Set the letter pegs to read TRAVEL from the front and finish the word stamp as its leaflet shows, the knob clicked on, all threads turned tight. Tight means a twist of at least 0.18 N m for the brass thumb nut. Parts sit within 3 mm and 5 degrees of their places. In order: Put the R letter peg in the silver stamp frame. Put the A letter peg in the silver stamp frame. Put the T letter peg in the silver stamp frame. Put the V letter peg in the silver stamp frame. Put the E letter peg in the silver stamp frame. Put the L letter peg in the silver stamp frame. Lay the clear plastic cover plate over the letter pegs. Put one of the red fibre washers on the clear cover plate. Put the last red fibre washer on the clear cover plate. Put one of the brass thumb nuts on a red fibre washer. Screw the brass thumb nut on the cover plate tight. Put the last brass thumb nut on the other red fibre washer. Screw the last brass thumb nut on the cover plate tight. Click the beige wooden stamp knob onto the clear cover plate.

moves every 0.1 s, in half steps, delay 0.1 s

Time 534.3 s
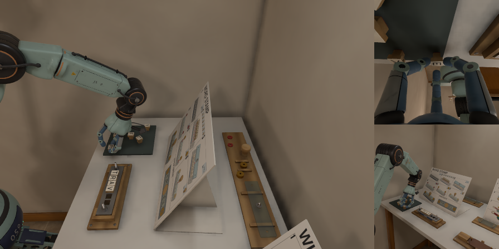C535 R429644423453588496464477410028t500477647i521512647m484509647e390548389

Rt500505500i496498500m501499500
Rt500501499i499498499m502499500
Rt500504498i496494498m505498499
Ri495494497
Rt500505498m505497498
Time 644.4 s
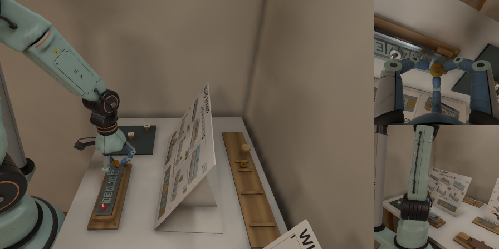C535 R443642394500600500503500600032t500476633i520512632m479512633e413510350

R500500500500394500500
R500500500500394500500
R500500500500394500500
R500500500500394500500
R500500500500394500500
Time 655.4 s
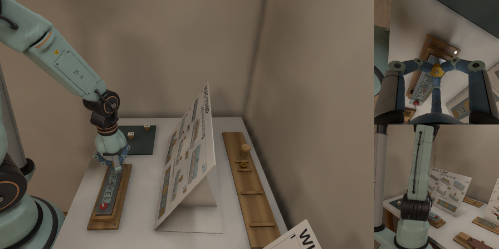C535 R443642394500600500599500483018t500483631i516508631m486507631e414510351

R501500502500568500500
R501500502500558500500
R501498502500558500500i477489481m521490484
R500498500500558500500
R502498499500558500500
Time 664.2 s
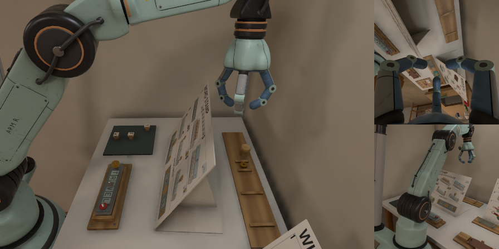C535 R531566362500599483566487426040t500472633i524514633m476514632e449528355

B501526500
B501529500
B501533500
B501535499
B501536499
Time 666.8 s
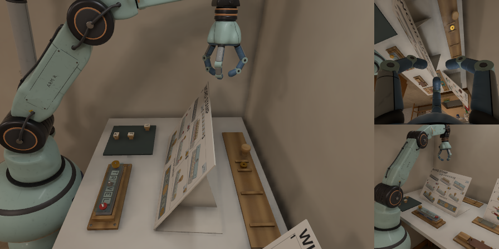C535 R528569410500599483567487427040t500472633i524514633m476514632e445529404

R562580490498488501500
R564588489498486504500
R563594487497484502500
R555598487498484501500
R544600484498484501500
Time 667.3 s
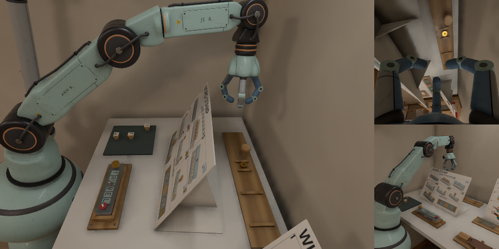C535 R544592407500598481576488436040t500472633i524514633m476514632e458543405

R539602483498484501500
R531606481497484502500
R521608480497486502500
R516608481498486501500
R513602480498486501500
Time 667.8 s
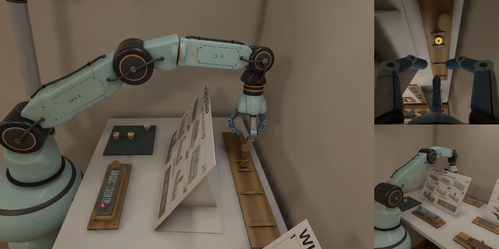C535 R552621402500598478585489448040t500472633i524514633m476514632e466555404

R509588485498488501500
R506574491
R502552496
R500534500500498500500
R500518500
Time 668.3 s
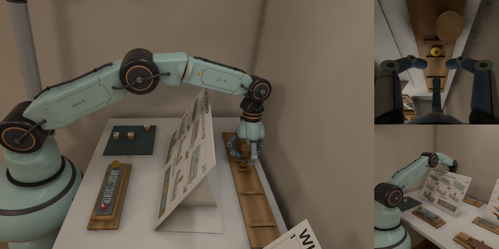C535 R554640399500597478588489454040t500472633i524514633m476514632e470561403

hold
hold
hold
R498508501
R499520503
R499528503
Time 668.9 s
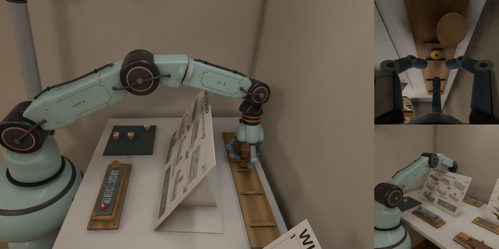C535 R554643399500597478588489454040t500472633i524514633m476514632e470562403

R500532500
R500530500
R500522500
R498512501
hold
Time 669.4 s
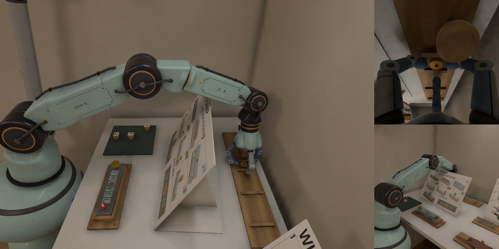C535 R554650400500597478588489454040t500472633i524514633m476514632e471565403

hold
Rt500506500i495497500m505497500
Ri491495500m510494500
Rt500506500i495497500
Ri495497500m504497500
Rt500499499i498498498m500500499
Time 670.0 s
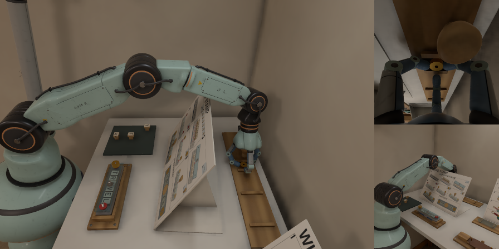C535 R554650400500597478588489454027t500477633i518511633m483510633e471565403

Rt500501498i496496497m502499498
Rt500502498i495496496m504498497
hold
Rt500505498i495495497m504498498
hold
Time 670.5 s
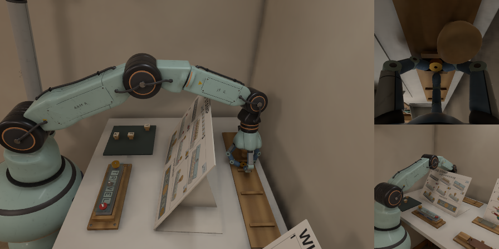C535 R554650400500597478588489454023t500476632i516511632m487508630e471565403

hold
Rt500505498i496494497m501500500
hold
R500498500
R502486499
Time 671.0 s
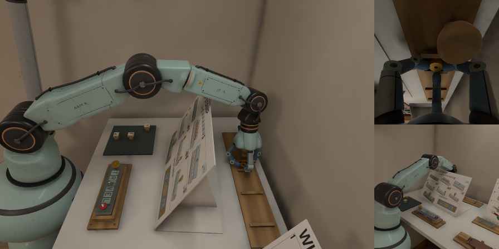C535 R554650400500597478588489454021t500477632i516511633m489507629e471565403

R499470498500502500500
R493446493502508499500
R485424488502514496500i496492497
R479408480502522496500
R473402475503526498500
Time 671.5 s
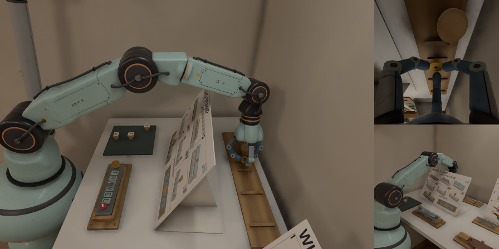C535 R553639398501598478585488449021t500477632i516511633m489507629e468558402

R472400473505530497500
R471402471505530497500
R469402472503532498500
R466402472503534498500
R463402471505538497500
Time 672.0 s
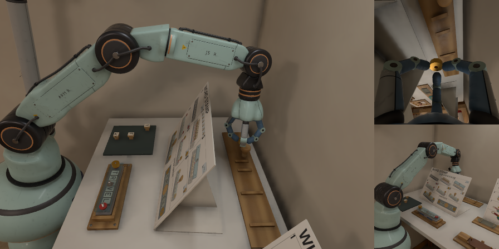C535 R545612391499598482568488428021t500477633i516511634m489507629e459543397

R458404470505542497500
R450410472505550497500
R440416476507558496500
R428430479509570495500
R416450481509580495500
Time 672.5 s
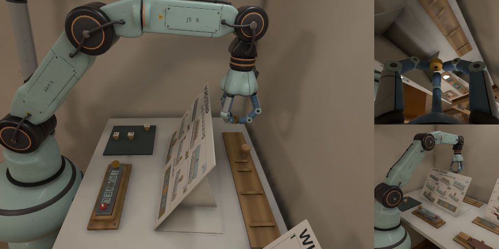C535 R532588384497599489531490405021t500477633i516511634m489507629e447530393

R407478482510586496500
R403502480508586498500
R403524473509582499500
R407538471508576502500
R413550469508570505500
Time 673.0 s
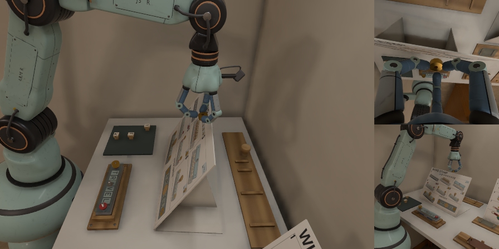C535 R507584378497600500455499411021t500477633i516511634m489507629e423515391

R418556466508564505500
R418562466508560505500
R419562468506556506500
R417562469504554507500
R418562470504552507500
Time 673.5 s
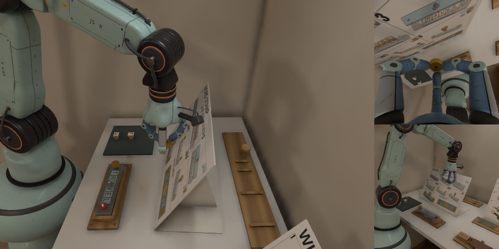C535 R484600370496599510412502452021t500477633i516511634m489507629e409510391

R418564473504548507500
R418562473505546509500
R419560475505542509500
R417560476505540509500
R416562479504540510500
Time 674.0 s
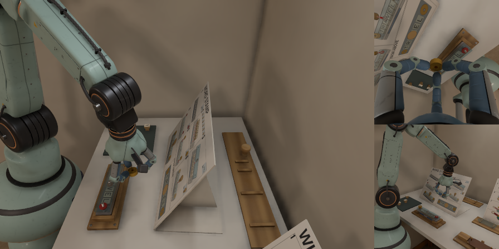C535 R462617362496598517400497495021t500477633i516511634m489507629e404508393

R422560480502536511500
R438554484502528508500
R455544488501520506500
R475536494500512504500
R490528499
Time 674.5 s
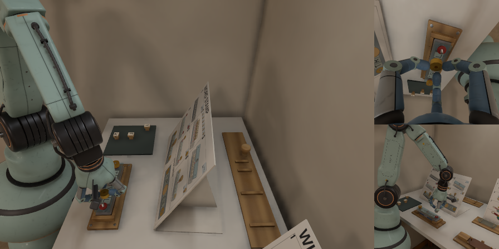C535 R444632357495597522404490525021t500477633i516511634m489507629e406509389

R499516498
hold
R500500500
hold
R500500500
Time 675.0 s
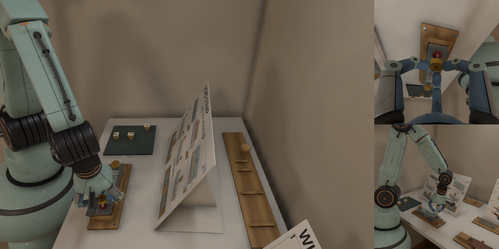C535 R443636357495597522404489527021t500477633i516511634m489507629e409510387

R500504496
R498508492
R499510494
R499512498
R500512500
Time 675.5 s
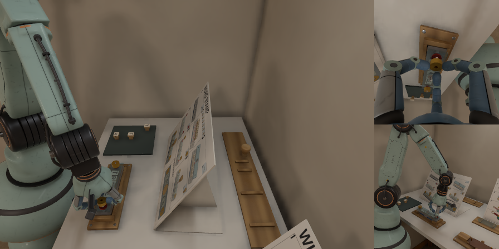C535 R442637356495597522404489527021t500477633i516511634m489507629e410510386

R500512500
hold
hold
hold
hold
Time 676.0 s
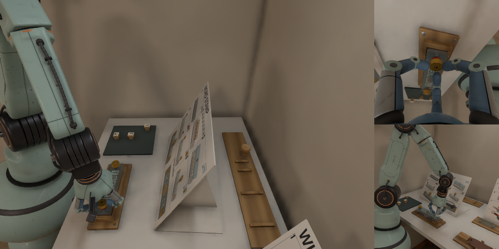C535 R442639356495597522404489526021t500477632i516511633m489507629e411511385

hold
Rt500502499i498496498
Rt500501500i499500500
Rt500498500i502501500m498501500
Rt500495500i504502500m496502500
Rt500494500i507503499m491505501
Rt500496500i506502499m491505502
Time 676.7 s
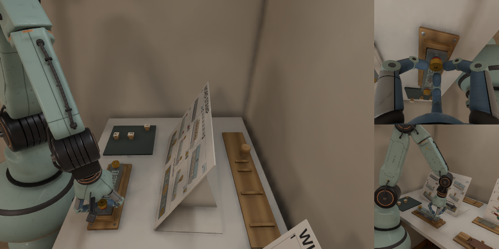C535 R442640356495597522404489526027t500474632i518512633m487508629e411511384

Rt500501500i503501499m493504502
Rm496502502
Ri500499500m497501502
Rt500501500
R500500500497500499500
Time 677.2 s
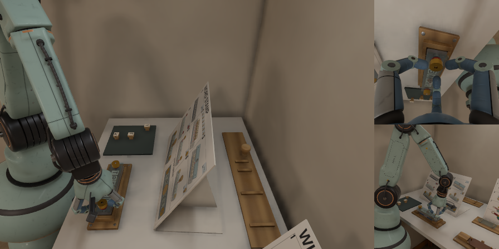C535 R442640356495597522404489527036t500473632i523513632m478513632e411511384

R502502499494500499500
R502502496489500497500
R503500493483500496500
R503500493481500495500
R503502493478500495500
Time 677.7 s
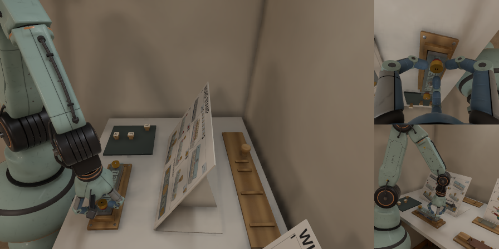C535 R443640355497599513404494527036t500474632i523513632m478513633e409510387

R503502493481500495500
R501500497486500497500
R501500497492476498500t500502499i498499499m502499499
R500500500497432499500t500504498i494497497m506497497
R500500500500400500500t500502500i498499499m502499499
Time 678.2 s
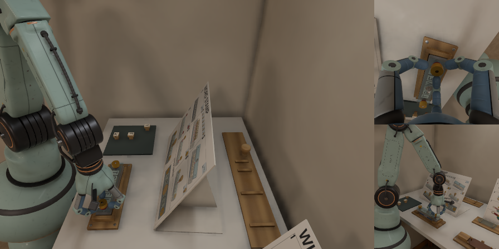C535 R443640353500600500401500514034t500475632i522513632m478512632e406509391

R500500500500392500500t500504499i495497498m505497498
R500500500500390500500t500500501i500500501m500500501
R500500500500390500500t500499501i502501502m498501502
R500500500500392500500
R500500500501392502500
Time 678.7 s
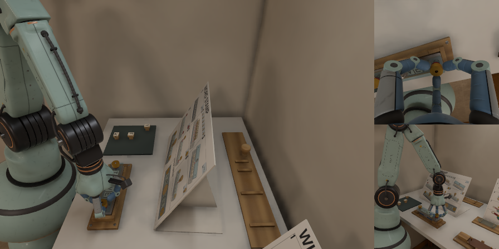C535 R443640353500600499436500423029t500477632i519511632m481511632e405509391

R500500500503388501500
R500500500502390499500
R499500498500390500500
R500500500500388500500
R500500500500390500500
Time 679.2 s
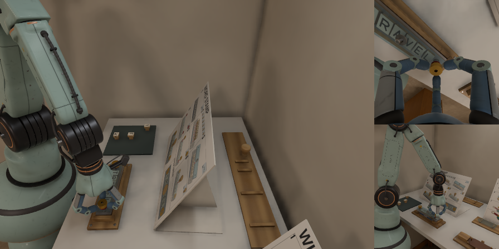C535 R443640353500600500533500406032t500476632i521512633m479512633e405509391

R500500500500390500500
R500500500500390500500
R500500500500390500500
R500500500500390500500
R500500500500390500500
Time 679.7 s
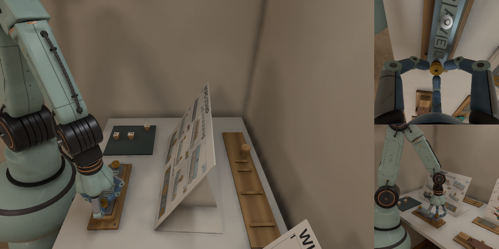C535 R443640353500600500598500480032t500476632i521512633m479512633e405509391

R500502500500390500500
R500502500501390502500
R500500500501388502500
R500498500500390500500
R500500500500392500500
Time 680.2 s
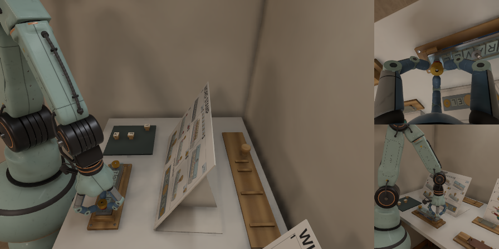C535 R443640353500600500567500574032t500476632i521512633m479512633e406509391

R500500500500390500500
R500500500500392500500t500506500i496498500m504498500
R500500500500390500500
R500500500502406499500i496497500m505497500
R500500500502432499500t500503500i496497500m505497500
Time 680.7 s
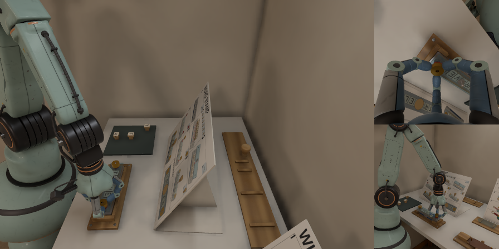C535 R443640353500600500473500596024t500481632i518511633m482510633e406509391

Rt500503500i500499500m501500500
R500500500500510500500t500500499i497498498m503499498
R500500500500548500500t500502497i493496495m507497495
R500500500498580501500t500505495i489493492m511494492
R500500500498598501500t500506496i489494493m511493493
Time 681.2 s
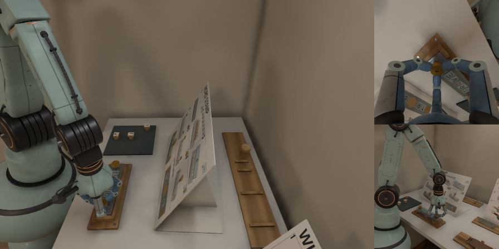C535 R443640353500600500476500597021t500482632i517509632m484510633e406509391

R501500497500604500500m509493493
R501498497500606500500
R500498500500606500500
R500498500500606500500m509493494
R499498498500608500500
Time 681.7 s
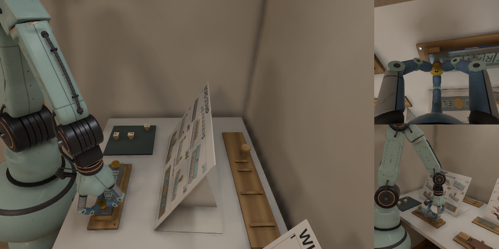C535 R443640353500600500567500574020t500482631i516509632m485509632e406509391

R502498499500606500500
R502498499500606500500
R500500500500604500500
R499500498500604500500m508492494
R500498500500606500500
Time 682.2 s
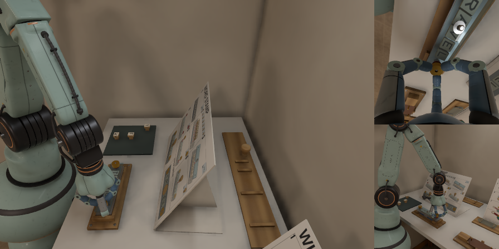C535 R443640353500600500599500486020t500482632i516509632m485509632e406509391

R500498500500608500500
R500498500500606500500
R500500500500606500500
R500500500500604500500
R500498500500606500500
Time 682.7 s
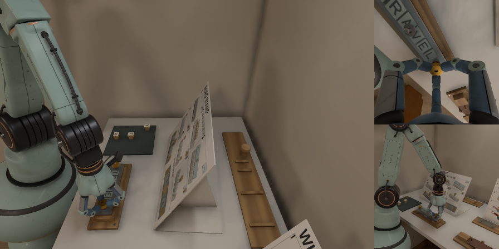C535 R443640353500600500542500409020t500482632i515509632m484508632e406509391

R500498500500606500500
R500498500500606500500
R500498500500604500500
R500498500498604501500
R500498500498606501500
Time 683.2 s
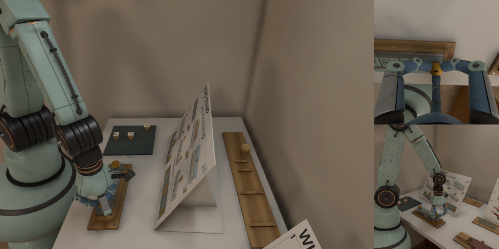C535 R443640353500600500447500415020t500482632i515509632m484508632e406509391

R500500500500606500500
R500500500500606500500
R500498500500606500500
R500498500500606500500t500507496i492495495m509493493
R500498500500606500500
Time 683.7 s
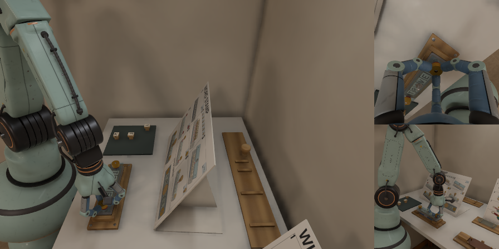C535 R443640353500600500400500498020t500482632i515509632m484508632e406509391

R502498499498590501500t500504498i496497497m505496496
R502498499498566501500t500499500i499500500m501500500
R501498497500538500500t500498500i502501500m498501500
Rt500496500i503502500m497502500
Rt500496500i504502499m497501499
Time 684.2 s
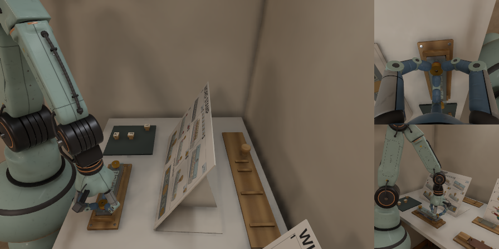C535 R443640353500600500417500556024t500480632i517510633m482510633e406509391

R500500500500500500500
Rt500499500
R498500501500498500500m498501500
R498502501500484500500m499501500
R500502500500464500500t500499500
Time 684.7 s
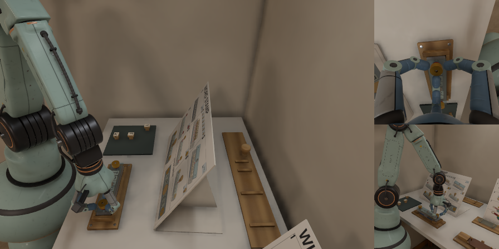C535 R443640353500600500416500554031t500477632i520511632m479511632e406509391

R500502500500434500500t500499501i501501501m500501500
R500500500500408500500
R500500500500398500500
R500500500500396500500
R500500500500394500500
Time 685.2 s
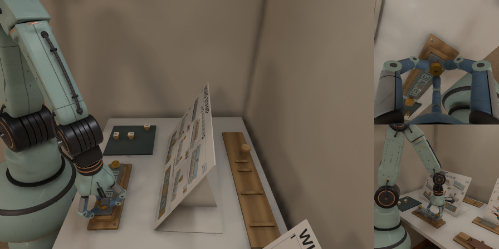C535 R443640353500600500401500484032t500476633i521512633m479512633e406509391

R500500500500394500500
R500500500500394500500
R500500500502394499500
R500500500502396499500
R500500500500394500500
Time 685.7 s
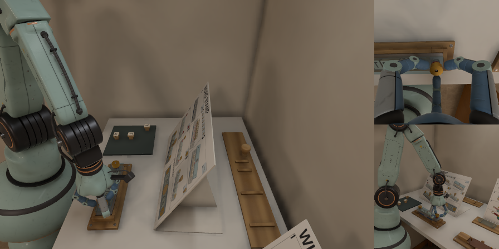C535 R443640353500600500459500409032t500476633i521512633m479512633e406509391

R500500500500394500500
R500500500500394500500
R500500500500396500500
R500500500500394500500
R500500500500396500500
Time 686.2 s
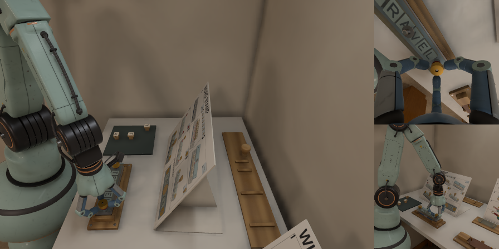C535 R443640353500600500554500416032t500476633i521512633m479512633e406509391

R500500500500394500500
R500500500500394500500
R500500500500396500500
R500500500500394500500
R500500500500392500500
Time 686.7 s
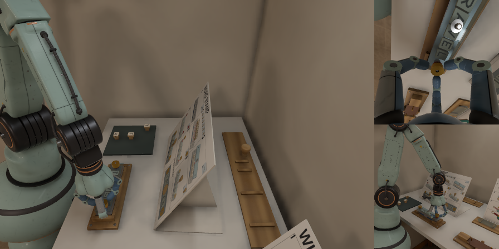C535 R443640353500600500600500499032t500476633i521512633m479512633e406509391

R502500499500396500500
R502500499500394500500
R500500500500394500500
R498500501500394500500
R500500500500396500500
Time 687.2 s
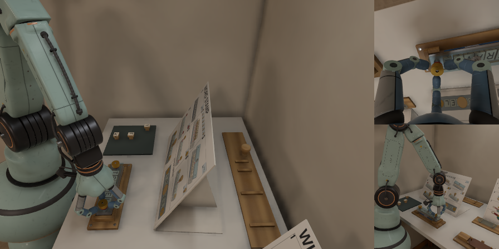C535 R443640353500600500556500583032t500476633i521512633m479512633e406509391

R500500500500396500500t500506500i496497500m504498500
R500500500500396500500
R500500500500400500500i496497500m504498500
R500500500500424500500t500504500i495498500m502499500
R500500500500452500500i499500500m499500500
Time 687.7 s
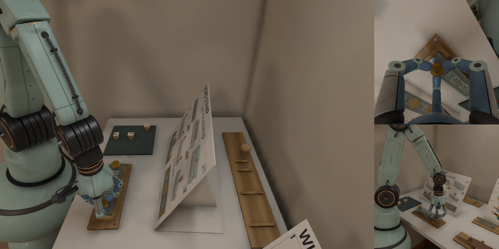C535 R443640353500600500466500594023t500481633i517510633m482510633e406509390

R500500500500490500500t500500499i498499499m503498499
R500500500500528500500t500502497i494496496m507496496
R501500502500566500500t500505495i490494493m511494493
R500500500500592500500i491495494
R500500500500604500500t500504497i492497495m507496495
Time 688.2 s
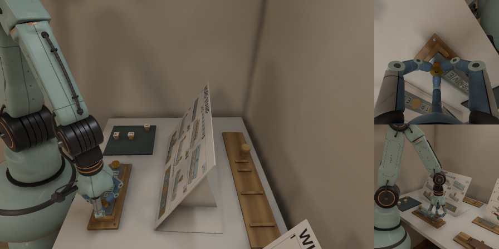C535 R443641353500600500485500599020t500482632i516508632m484510632e406509390

R500498500498606501500i491497495m508495495
R500498500498606501500t500505497i490496494m509494494
R502498499500604500500t500506497
R501498497500606500500
R501498497500608500500
